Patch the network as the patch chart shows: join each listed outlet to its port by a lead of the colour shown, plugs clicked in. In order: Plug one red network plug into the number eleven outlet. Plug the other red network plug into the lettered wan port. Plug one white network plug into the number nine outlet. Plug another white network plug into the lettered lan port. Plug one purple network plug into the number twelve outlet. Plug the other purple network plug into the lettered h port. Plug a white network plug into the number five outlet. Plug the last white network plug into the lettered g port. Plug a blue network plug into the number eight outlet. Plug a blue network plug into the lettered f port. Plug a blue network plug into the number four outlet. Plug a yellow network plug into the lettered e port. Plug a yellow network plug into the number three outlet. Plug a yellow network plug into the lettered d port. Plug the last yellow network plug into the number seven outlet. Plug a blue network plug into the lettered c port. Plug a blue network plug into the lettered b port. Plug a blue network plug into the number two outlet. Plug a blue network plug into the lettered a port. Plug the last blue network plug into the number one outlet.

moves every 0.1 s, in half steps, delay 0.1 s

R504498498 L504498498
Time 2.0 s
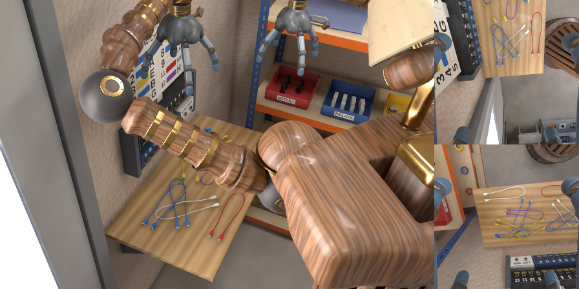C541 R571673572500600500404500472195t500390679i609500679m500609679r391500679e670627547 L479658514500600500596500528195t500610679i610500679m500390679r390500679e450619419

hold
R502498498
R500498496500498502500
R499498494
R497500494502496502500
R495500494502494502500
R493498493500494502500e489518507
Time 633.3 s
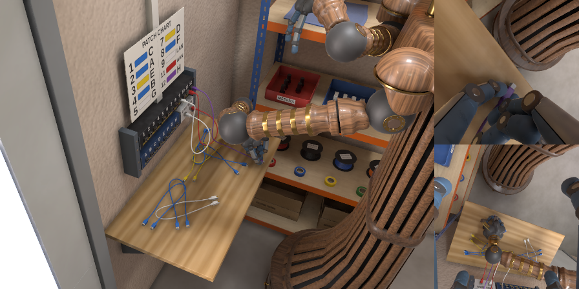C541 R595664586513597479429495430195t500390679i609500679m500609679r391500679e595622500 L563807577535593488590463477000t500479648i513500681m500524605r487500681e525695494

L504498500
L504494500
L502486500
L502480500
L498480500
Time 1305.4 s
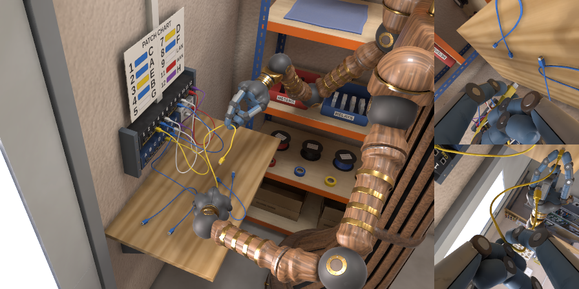C541 R521710518438547438565487425000t500521646i510501679m500475604r489501679e618746619 L512776492511552585493586449000t500479649i514501681m500524605r488500681e584703376

R503500494522526504500t500505495
R504500496522528504500t500505495
R506500495520528504500t500505496
R506500495520526504500
R506500497518524504500t500506492
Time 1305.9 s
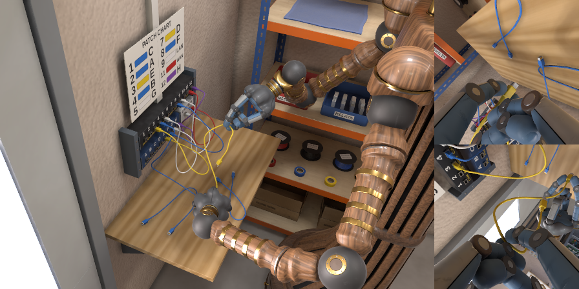C541 R520712518425554462547503412000t500521648i509501679m500475605r489501679e607743613 L511776492512551585494586449000t500479649i514501681m500524605r488500681e584703376

R504500500516520503500
R504500500512516501500m500499506
R504498500508512501500
hold
R504498500t500505494
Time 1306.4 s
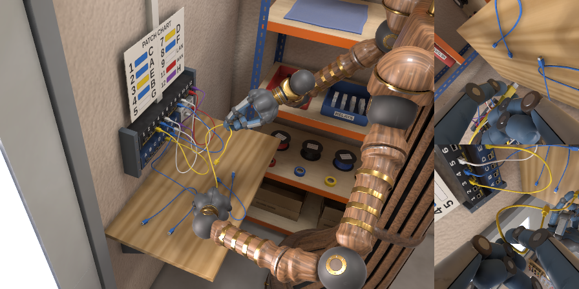C541 R521712517419556485530517406000t500521647i509501679m500476605r489501679e598738606 L511776492512552585493586449000t500479649i514501681m500524605r488500681e584703376

Rt500505495
Rt500505495
Rt500505496
Rt500505495
Rt500505491
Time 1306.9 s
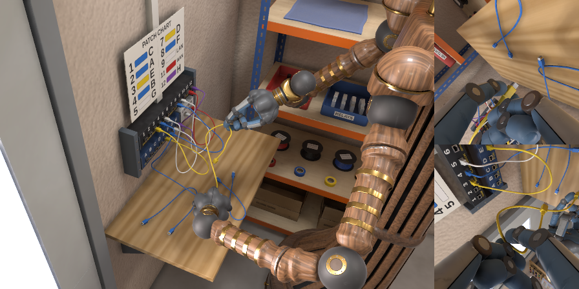C541 R521712517418556486528518406000t500521648i509501679m500476605r489501679e597738606 L512776492511552585493586449000t500479649i514501681m500524605r488500681e584703376

R502500500t500505493
Rt500505492
Rt500505493
Rt500505493
Rt500505494
Rt500505495 L502496500500500502500
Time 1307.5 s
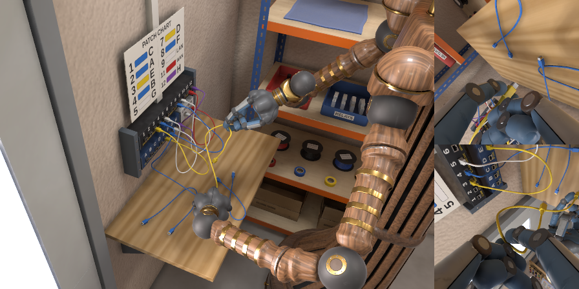C541 R520712517418556486528518406000t500521646i509501679m500476604r489501679e597738606 L511776492511552585493586449000t500479649i514501681m500524605r488500681e584703376

Rt500505496 L498494498501502506500
L496490498499504514500
L492484497498504520500
Rt500505491 L487478493498506526500
Rt500505492 L485476489501506532500
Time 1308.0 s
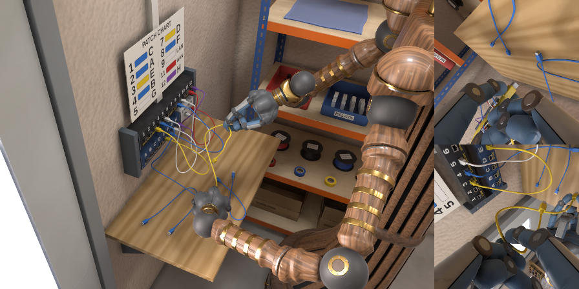C541 R520712517418556486528518406000t500521648i509501679m500476605r489501679e597738606 L510774491508553584484584449000t500479649i514501681m500524604r488500681e585703375

Rt500505492 L483476491501506536500
L480476496501506536500
Rt500505494 L478476500501506536500
Rt500505495 L476478502501504536500e523526506
L474480504503502538500
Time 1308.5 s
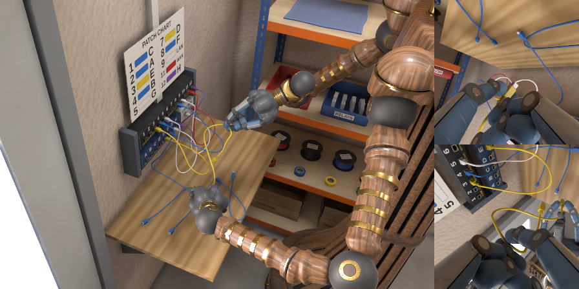C541 R520712517418556486528518406000t500521646i509501679m500476604r489501679e597738606 L503768489496553585454574451000t500479649i514501681m500524605r488500681e590704374

Rt500505496 L474480504505502538500
R504498502 L474480506503502536500
L474480504503502536500
Rt500505492 L472480506505502538500
L471484511505502538500
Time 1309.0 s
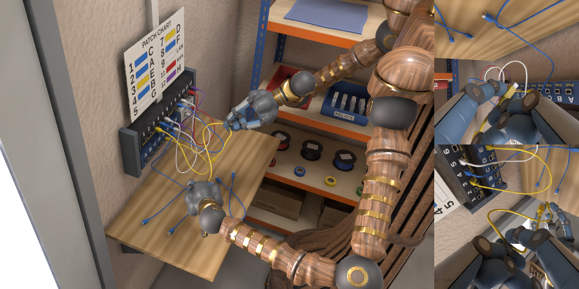C541 R520712517418556486528518406000t500521649i509501679m500476605r489501679e597738606 L496763490482548586432557454000t500479649i514501681m500524604r488500681e597713377

Rt500505492 L467488513505500538500
L463490515507500536500
L462492519509500535500
Rt500505494 L460492524509498537500
Rt500505495 L460494526509496535500e504568568
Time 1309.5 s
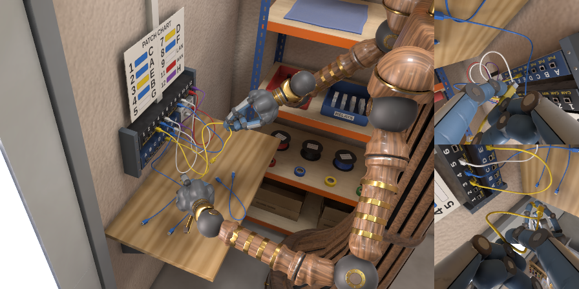C541 R520712517418556486528518406000t500521646i509501679m500476604r489501679e597738606 L485759493470534589415532459000t500479649i514501681m500524605r488500681e601727387

Rt500505496 L460494526509498531500e496560571
L458496528508498527500
L459498532506498524500
Rt500505491 L461498536506498518500
Rt500505492 L461498538505498512500
